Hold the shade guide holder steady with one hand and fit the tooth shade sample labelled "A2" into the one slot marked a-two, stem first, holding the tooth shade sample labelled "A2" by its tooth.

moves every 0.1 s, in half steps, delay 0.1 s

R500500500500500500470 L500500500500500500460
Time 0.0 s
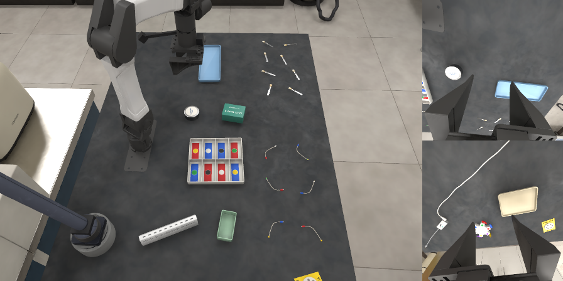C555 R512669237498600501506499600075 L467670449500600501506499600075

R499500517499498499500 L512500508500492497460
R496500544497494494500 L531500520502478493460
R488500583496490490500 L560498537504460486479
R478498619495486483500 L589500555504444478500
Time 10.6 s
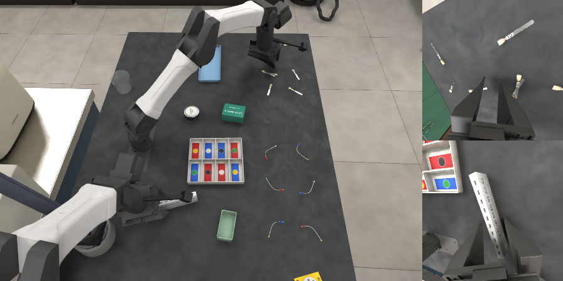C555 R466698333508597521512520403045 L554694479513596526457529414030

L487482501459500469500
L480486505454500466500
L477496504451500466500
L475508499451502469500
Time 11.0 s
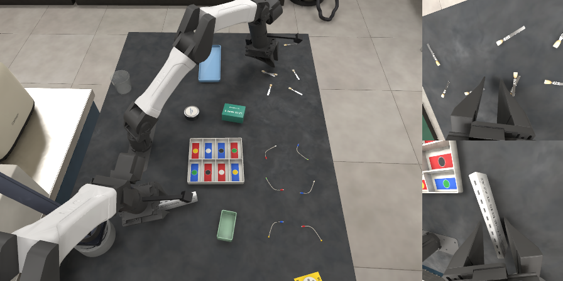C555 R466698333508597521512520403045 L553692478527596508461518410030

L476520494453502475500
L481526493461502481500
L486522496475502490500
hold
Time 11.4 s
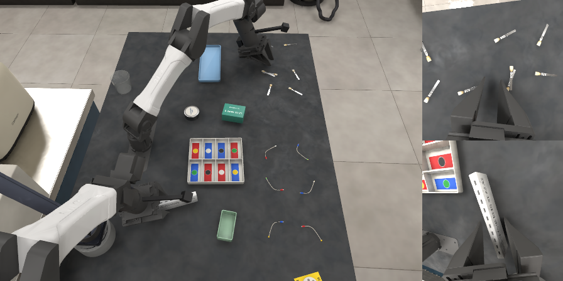C555 R466698333508597521512520403045 L550692478543589484462501408030

hold
hold
hold
R499516496497502503496 L503494495509516495496
L505484488519536491500
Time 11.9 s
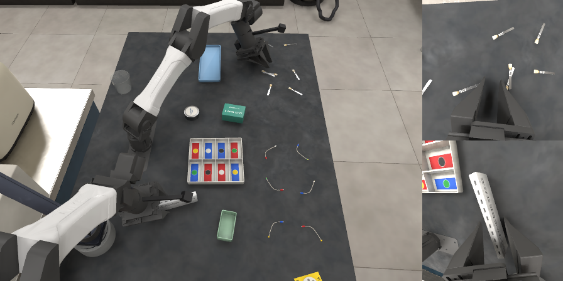C555 R466698333508597521512520403045 L549693478544588480462498408030

R499514496497500505496 L503478479531558486496
R499514496 L500476470539576484500
R497514497497500503496 L498484462546588483500
L498492462548592481500
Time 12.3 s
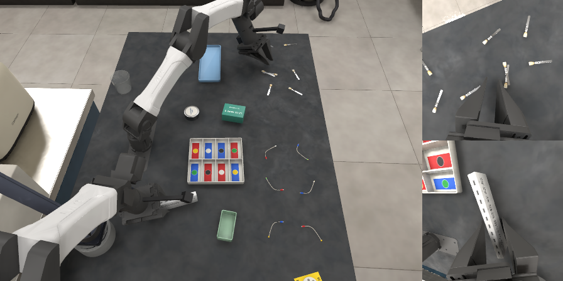C555 R465698333508598521511520403037 L549689475545587481438514423022

R500512497497500503496 L493496466549592480500
L492500473551592479500
R497512497497500503496 L490502480552592480497
L490506482552590480500
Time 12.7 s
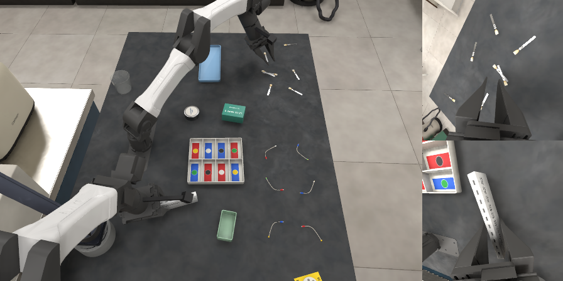C555 R465698333508598520511520403029 L548686469545587482412539473022

R500512497497500503496 L495502486552592480500
R500512497 L501502486552592480500
L509494489554592479500
L517494495555590478500
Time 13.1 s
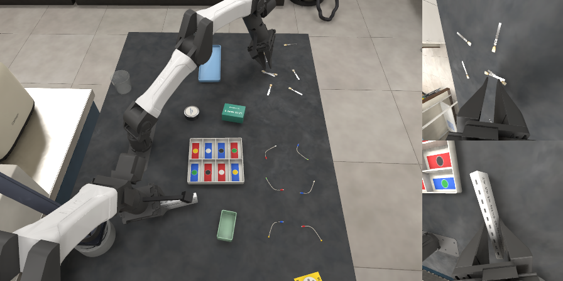C555 R466698333508598520512519403027 L546688466545588482419548532019

L519496497556590479500
L524490500558590478500
L528486502556590479500
L531486502555588480500
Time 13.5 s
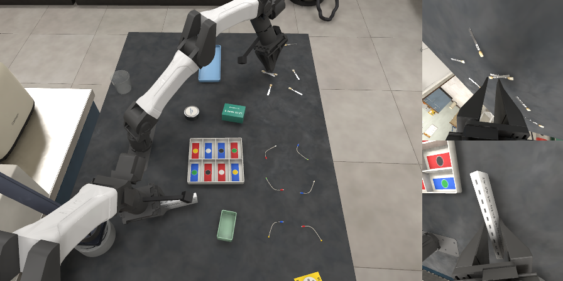C555 R466698333508598520512520403027 L549689465547587485455538581019

L531484505552582480500
L532484506548572481500
L523496501538556488500
L514498498526542493500
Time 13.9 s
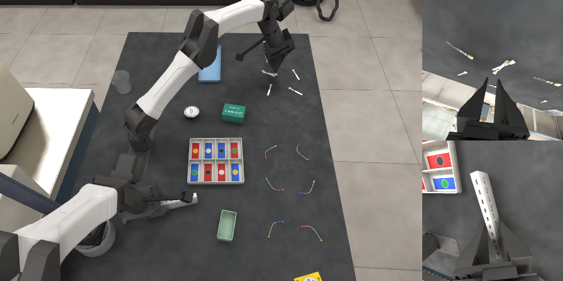C555 R466698333508598520512520403027 L554689466550586487503513599019

L509494498517526495500
hold
hold
hold
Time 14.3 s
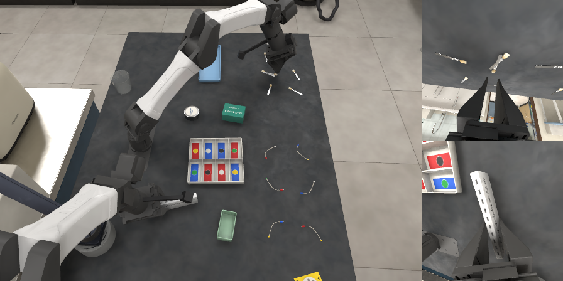C555 R466698333508598520512520403027 L555691466549586487521503598019

hold
L504488499503504497500
L504494496504506496500
L506502495504508496500
L505510493502508496500
L506510495502506496500
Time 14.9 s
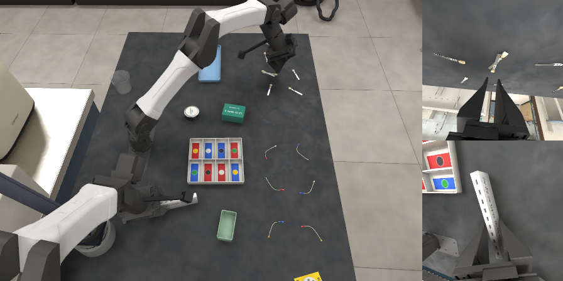C555 R466698333508598521512520403027 L556692465550586487523501597019

L506510495
L504506496
L504500496
L506498495
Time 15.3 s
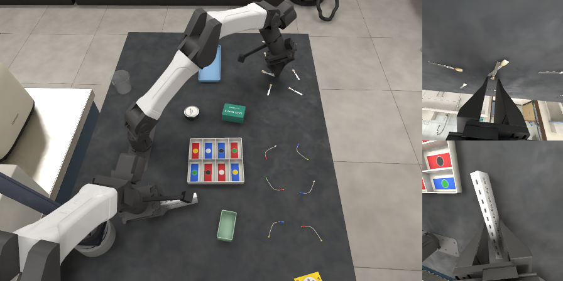C555 R466698333508598521512520403027 L556695465550586486525501597019

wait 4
L503496497
L500494500
L499494499
L497496497500502497500
L497498497
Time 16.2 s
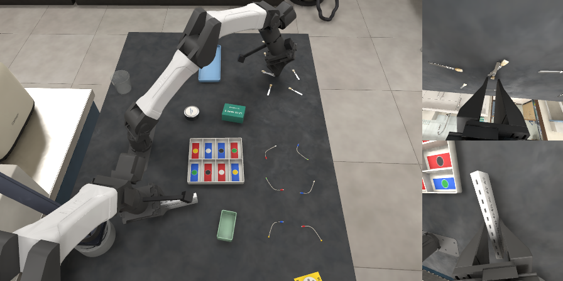C555 R466698333508598521512520403027 L555695466550585487525500597019

L499500496
hold
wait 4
L495504497499502499496
L492508494
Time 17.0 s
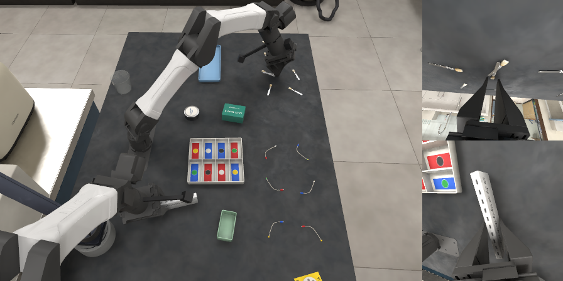C555 R466698333508598521512520403027 L555695466551585487525500597019

L492514494
L493518495499500501496
L493520495
L493520498500500503497
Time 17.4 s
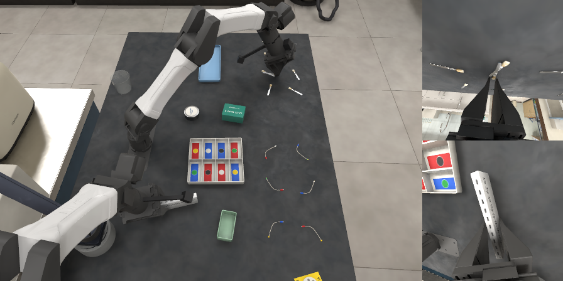C555 R466698333508598521512520403027 L555695465552584487526499597011

hold
L493518501500500503497
hold
L490520498500500506507
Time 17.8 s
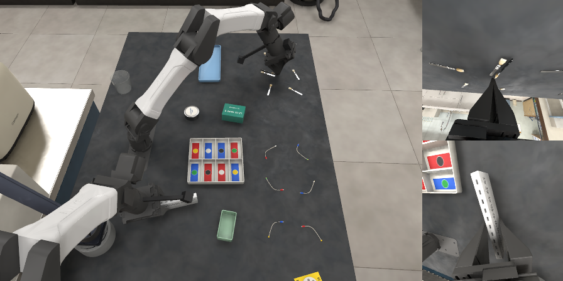C555 R466698333508598521512520403027 L556695465553584487526499597000

hold
hold
hold
hold
L493496504504502507516
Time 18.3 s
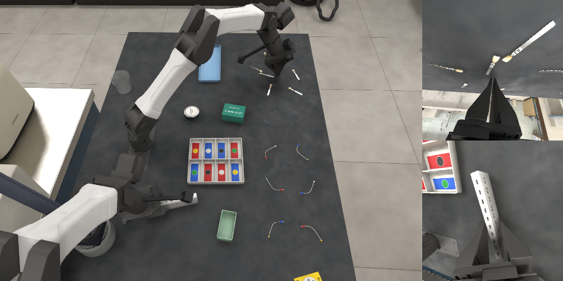C555 R466698333508598521512520403027 L556695465553584487526498597004

L492476512512506511500
L482472519524514521500
L477480526541524531500
L470492527547530538500
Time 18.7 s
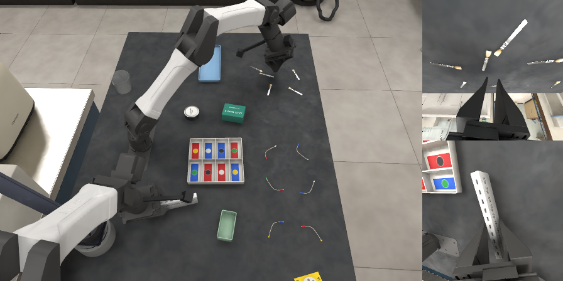C555 R466698333508598521512520403027 L554691468547588493530491595020

L469496525550534541500
L470500527547530538500
L473502527542526532500
L475504523534520526500
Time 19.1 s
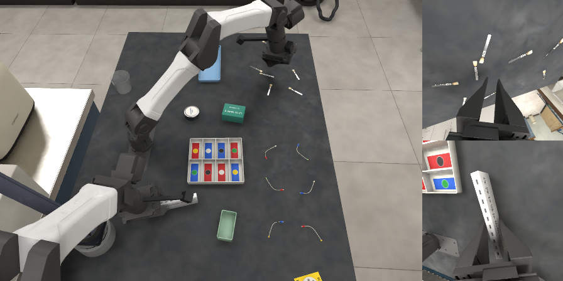C555 R466698333508598521512520403027 L549690473527595514550474583020

L478498514526516520500
L488486508518510511500
hold
hold
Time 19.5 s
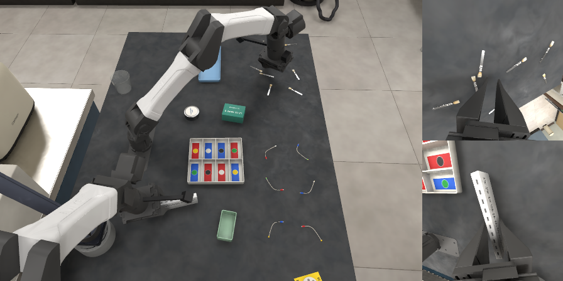C555 R466698333508598521512520403027 L545693475516596523559471575020

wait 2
L506484500
L506494500506500497500
L504500499506498497500
L504500502
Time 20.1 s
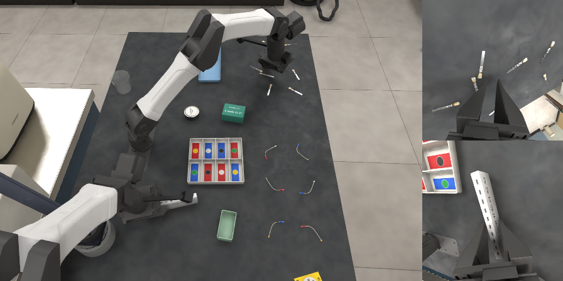C555 R466698333508598521512520403027 L545694475516596524560472575020

L504500502
L503498500
L497498500
L490502498
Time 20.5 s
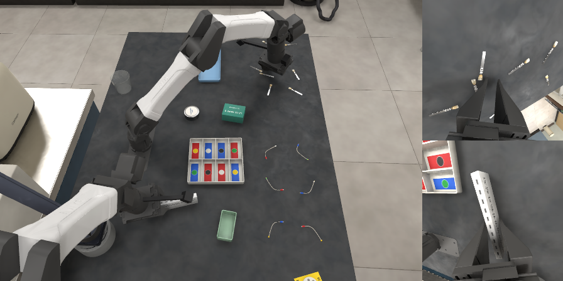C555 R466698333508598521512520403027 L545696475516595525559470575020

L483504496501508499500
L476504494500520500500
L471506491497532503500
L465506488496540504500
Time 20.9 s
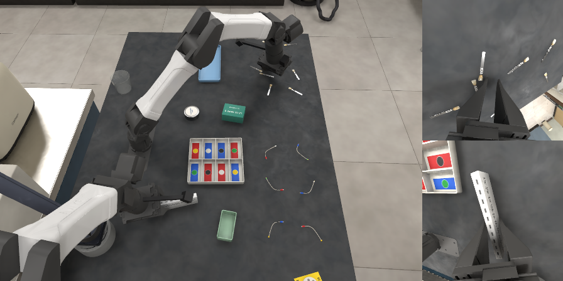C555 R466698333508598521512520403027 L544696476520594526561467572020

L462506488497542505500
L460506485497544505500
L461506484497544505500
L464506481497544505500
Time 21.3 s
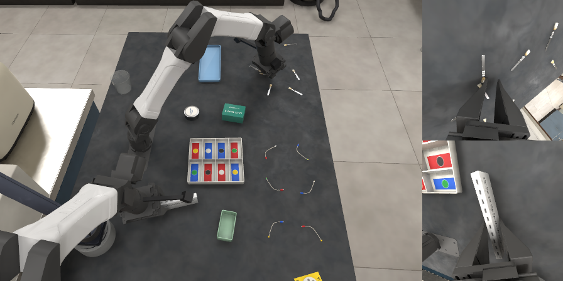C555 R466698333508598521512520403027 L542696474527594521577466554020

L468506483497538505500
L471506483497532505500
L480502486495520507500
L489496488
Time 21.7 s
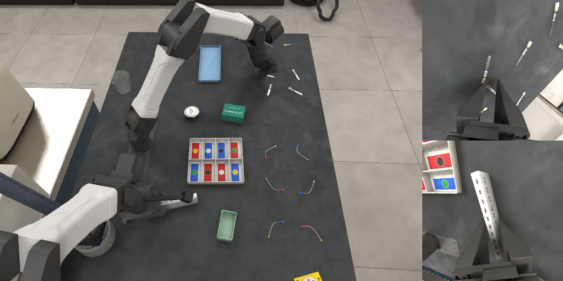C555 R466698333508598521512520403027 L539696472531594515588466534020

L492482491
L495468494498502504500
L497466497508500509500
L496470498517498519500
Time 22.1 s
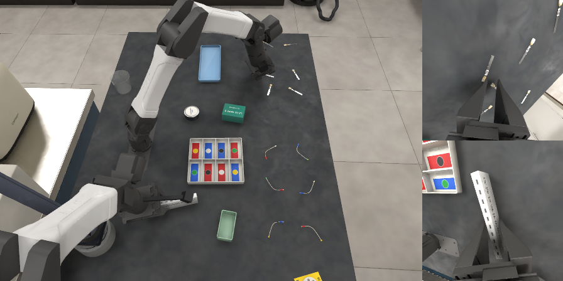C555 R466698333508598521512520403027 L538695471528595512590470531020

L493476498528496531500
L493486495533494537500
L489502494534494544500
L484514491533494549500
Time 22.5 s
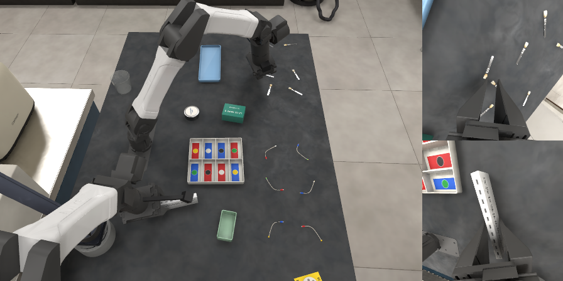C555 R466698333508598521512520403027 L536691471513596525593479530020

L484516491529494544500
L488512492522494534500
L493504495516496521500
hold
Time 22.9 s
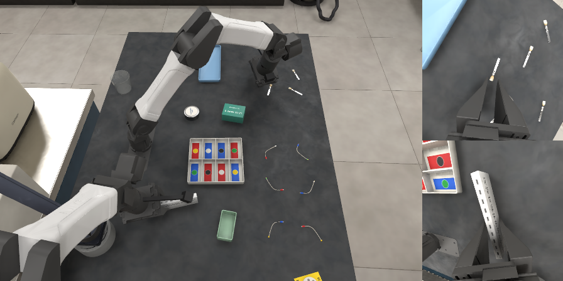C555 R466698333508598521512520403027 L533692469488591541595498531020

hold
hold
hold
L503506506500510500500
L501508510500518500500
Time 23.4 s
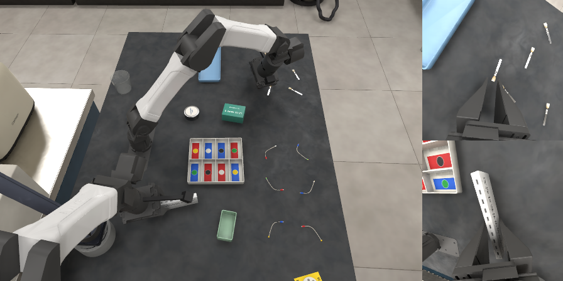C555 R466698333508598521512520403027 L533692469485589543595501532020

L498512510500526500500
L494508511497528500500
L494504511499520499500
L498506510
